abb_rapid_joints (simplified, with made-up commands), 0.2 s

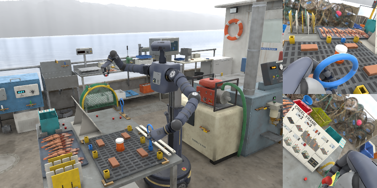R joints 87 67 -51 112 79 -95 35, 501 -319 426, 0 0 -100, 100 9 0, 5, tips 15 33 124, 15 61 125, 7 45 64, -10 41 58, -22 41 52. L joints 32 68 -43 55 141 -61 -34, 524 491 117, -2 -72 -70, -100 5 -2, 7, tips 15 -36 124, 23 -57 125, 7 -57 125, -10 -43 56, -22 -42 51. Torso joints 791. Base. Camera 1231 1576 829, -49 -82 -29, -85 52 -3
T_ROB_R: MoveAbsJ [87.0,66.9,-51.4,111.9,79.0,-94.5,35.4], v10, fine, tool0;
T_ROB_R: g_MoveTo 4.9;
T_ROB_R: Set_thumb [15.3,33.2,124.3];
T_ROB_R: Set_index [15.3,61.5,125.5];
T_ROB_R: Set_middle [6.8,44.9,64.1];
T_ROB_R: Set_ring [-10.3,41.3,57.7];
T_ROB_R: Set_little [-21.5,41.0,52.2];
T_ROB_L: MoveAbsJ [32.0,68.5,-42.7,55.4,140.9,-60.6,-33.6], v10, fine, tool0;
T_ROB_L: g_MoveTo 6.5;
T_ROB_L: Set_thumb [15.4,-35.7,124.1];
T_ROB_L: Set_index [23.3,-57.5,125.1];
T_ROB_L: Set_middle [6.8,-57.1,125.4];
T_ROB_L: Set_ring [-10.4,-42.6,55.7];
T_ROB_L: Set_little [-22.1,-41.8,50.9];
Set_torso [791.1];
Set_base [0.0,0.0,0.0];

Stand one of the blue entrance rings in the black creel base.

T_ROB_R: g_MoveTo 0.0;
T_ROB_R: Set_thumb [15.1,40.6,122.4];
T_ROB_R: Set_index [16.3,53.7,123.4];
T_ROB_R: Set_middle [6.8,44.9,64.0];
T_ROB_R: Set_ring [-10.5,41.5,57.6];
T_ROB_R: Set_little [-20.7,40.1,52.6];
T_ROB_L: MoveAbsJ [31.7,67.2,-42.4,53.7,141.1,-60.9,-35.1], v50, fine, tool0;
T_ROB_L: g_MoveTo 0.0;
T_ROB_L: Set_thumb [17.4,-57.1,115.5];
T_ROB_L: Set_index [21.6,-47.4,121.4];
T_ROB_L: Set_middle [5.6,-45.2,119.6];
T_ROB_L: Set_ring [-10.6,-42.8,55.4];
T_ROB_L: Set_little [-21.7,-41.8,50.9];
